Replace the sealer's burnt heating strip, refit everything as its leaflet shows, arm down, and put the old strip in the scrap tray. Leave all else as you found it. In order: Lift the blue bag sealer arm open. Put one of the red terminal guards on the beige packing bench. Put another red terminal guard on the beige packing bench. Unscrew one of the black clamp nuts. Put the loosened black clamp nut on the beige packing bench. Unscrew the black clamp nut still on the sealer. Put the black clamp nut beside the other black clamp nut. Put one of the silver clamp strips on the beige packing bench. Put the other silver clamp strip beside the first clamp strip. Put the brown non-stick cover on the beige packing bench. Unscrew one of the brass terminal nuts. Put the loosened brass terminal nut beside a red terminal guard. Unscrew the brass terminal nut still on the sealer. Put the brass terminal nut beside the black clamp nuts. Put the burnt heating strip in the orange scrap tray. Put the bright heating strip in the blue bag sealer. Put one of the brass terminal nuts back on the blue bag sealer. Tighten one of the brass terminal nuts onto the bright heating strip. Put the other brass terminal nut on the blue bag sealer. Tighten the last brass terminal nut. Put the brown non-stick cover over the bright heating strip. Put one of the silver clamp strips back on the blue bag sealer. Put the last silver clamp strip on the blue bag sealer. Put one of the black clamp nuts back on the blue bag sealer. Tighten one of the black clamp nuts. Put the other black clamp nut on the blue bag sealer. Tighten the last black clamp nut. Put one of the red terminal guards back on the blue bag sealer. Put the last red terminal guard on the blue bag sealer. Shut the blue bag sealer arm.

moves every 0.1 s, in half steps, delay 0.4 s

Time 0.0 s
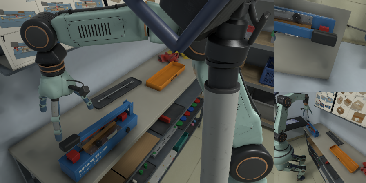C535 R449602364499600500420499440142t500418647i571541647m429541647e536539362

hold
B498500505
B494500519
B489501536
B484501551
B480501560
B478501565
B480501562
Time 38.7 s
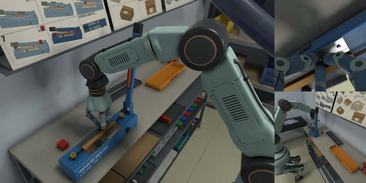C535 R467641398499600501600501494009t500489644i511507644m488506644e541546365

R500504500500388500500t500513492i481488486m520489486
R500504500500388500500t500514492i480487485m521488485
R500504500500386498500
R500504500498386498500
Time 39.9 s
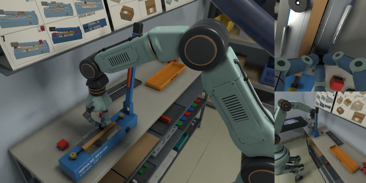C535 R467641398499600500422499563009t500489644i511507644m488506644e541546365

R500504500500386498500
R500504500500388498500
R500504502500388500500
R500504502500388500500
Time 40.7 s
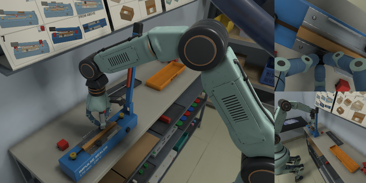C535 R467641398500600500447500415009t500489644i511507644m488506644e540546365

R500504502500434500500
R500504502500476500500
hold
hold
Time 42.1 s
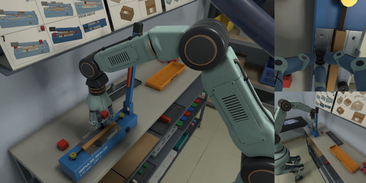C535 R467640399500600500542500409019t500481646i515509645m485509645e541546365

R498500500500612500500
R500500500500612500500
R500500500500610500500
R500500500500612500500
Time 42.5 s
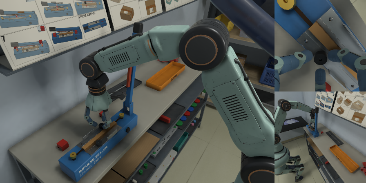C535 R467640399500600501461501408029t500478646i519511646m480511646e541546365

R500502500500614500500
R500500500500612500500
R500500500500612500500
R500500500500612500500
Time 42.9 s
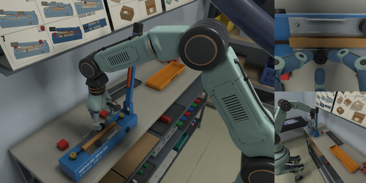C535 R467640399500600501406500467028t500478647i519511646m480511647e541546365

R500500500500610500500
R500500500500612500500
R500500500502612500500
R500500500502612500500
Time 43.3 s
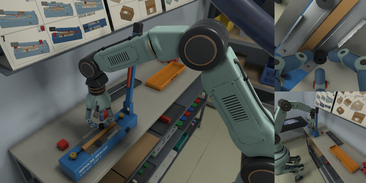C535 R467640398500600500413500550028t500478647i519511646m480511647e541546365

R500500500500610502500
R500500500500612502500
R500500500500612500500
R500500500500612500500
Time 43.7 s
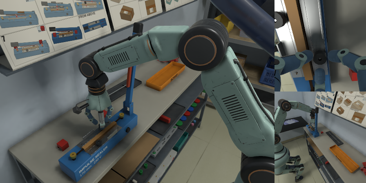C535 R467640399500600500480500598028t500478647i519511646m480511647e541546365

R500500500500614500500
R500500500500612500500
R500500500500610500500
R500500500500604500500
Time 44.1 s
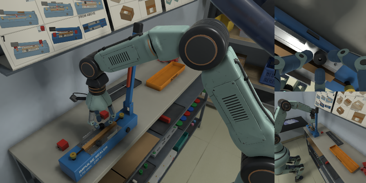C535 R467640399499600500559500581028t500478647i519511646m481511647e541546365

R500500500500566500500
hold
hold
R500500500500500500500
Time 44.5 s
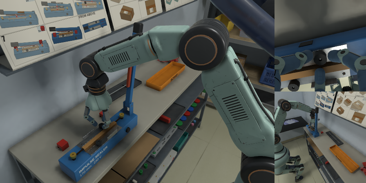C535 R467640399499600500600501509028t500478647i519511646m481511647e541546365

hold
Rt500505500i496497500m505498500
R500504500
R500510500t500505500m505498500
Rt500503500i496498500m504498500
Rt500504498i495497498m506497497
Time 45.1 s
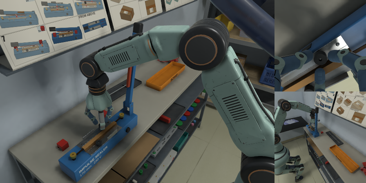C535 R467640399499600500598501479028t500478647i519511646m481511647e541546365

Rt500506497i493496496m508495496
R500502500502492498500t500507497i492495496m509495496
R500502500502454500500t500506498i493496497m507496497
R500502500500412500500
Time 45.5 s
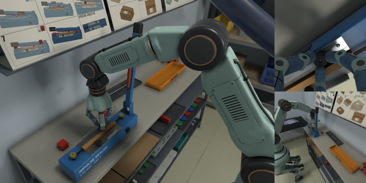C535 R467641399499600500598501480018t500484647i515509647m485509647e541546365

R500502500498390500500
R500502500500386498500i495497498
R500502500500386500500
R500502500500386500500
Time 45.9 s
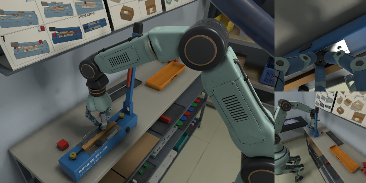C535 R467641399499600501600501503015t500485646i514508646m486508646e541546365

R500502500500386500500
R500502500500388500500
R500502500500388500500
R500502500500388498500
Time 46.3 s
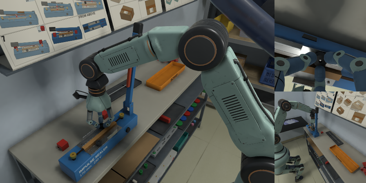C535 R467641398499600501564500577015t500485646i513508646m486508647e540546365

R500502500500388498500
R500502502498388500500
R500502502498386500500
R500504502500386500500
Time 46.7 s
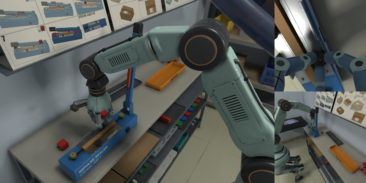C535 R467641398499600501485499599015t500485646i513508646m486508647e541546365

R500504500500386500500
R500502502500386500500
R500502502500386500500
R498502500500388500500
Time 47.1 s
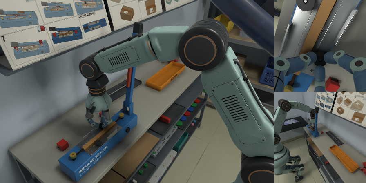C535 R467641398499600500416499555015t500485646i513508646m486508646e540547365

R498504500500388500500
R498504502500386500500
R498502500500386500500i495496498m508497497
R498502500500386500500
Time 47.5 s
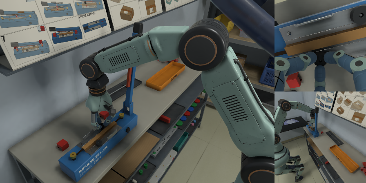C535 R467641398499600500404499473015t500485646i513508646m486508646e541546365

R498504500500388500500
R500504500500388500500
R500504500500388500500
R500504500500394500500i494497497
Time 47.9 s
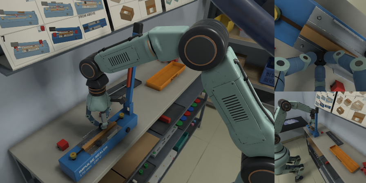C535 R467641398500600500456500410015t500485646i514507646m486508646e541546365

R500504500500432500500
hold
hold
hold
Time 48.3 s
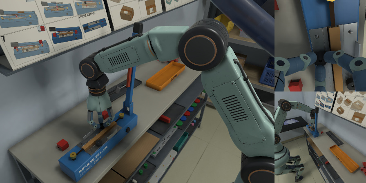C535 R467641398500600500537501407015t500485646i514507646m487508647e541546365

R498502500t500503499i497499499m504498498
R498498500t500501500i500500501m501500500
R500498500t500498500i502501500m498501500
R500496500500506500500t500495500i503502500m496502500
R500498500500546500500t500493500i505503499m494503500
R500498500500590500500i504502500
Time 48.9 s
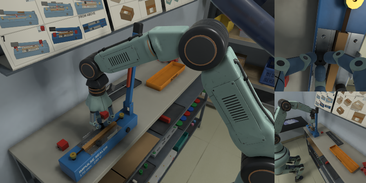C535 R467641399500600501555501416015t500485646i514507646m486508647e541546365

R500500500500608500500
R500500500500610500500i501501500m499501500
R500500500500612500500
R500500500500612500500
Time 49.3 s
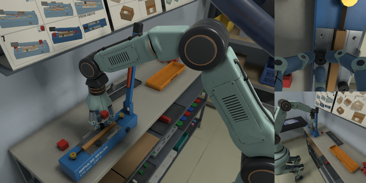C535 R467640399500600501542501409022t500481647i516509646m484510647e541546365

R500500500500612500500
R500500500500612500500
R500500500500612500500
R500500500500610500500
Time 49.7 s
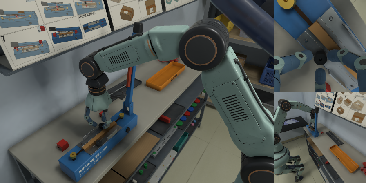C535 R467640399499600500461500408028t500478647i519511646m481511647e541546365

R500500500500612500500
R500500500500612500500
R500500500500612500500
R500500500500612500500
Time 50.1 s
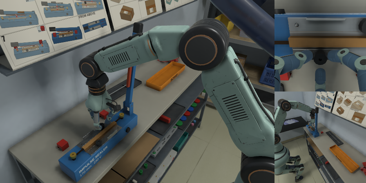C535 R467640398499600500405500468028t500478647i519511646m481511647e541546365

R500500500500612500500
R500500500500610500500
R500500500500612500500
R500500500500612500500
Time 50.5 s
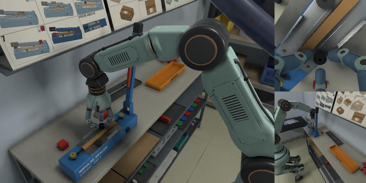C535 R467640398499600501413499550028t500478647i519511646m481511647e541546365

R500500500500612500500
R500500500502610500500
R500500500502610500500
R500500500500612500500
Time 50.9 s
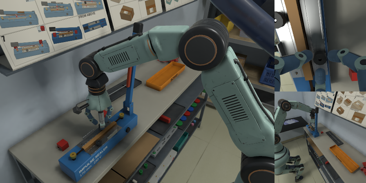C535 R467640398500600500480500598028t500478647i519511646m481511647e541546365

R500500500500612500500
R500500500500612500500
R500500498500612500500
R500500500502602500500
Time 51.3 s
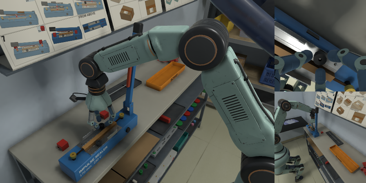C535 R467640398500600501560500580028t500478647i519511646m481511647e541546365

R500500500502564500500
hold
hold
hold
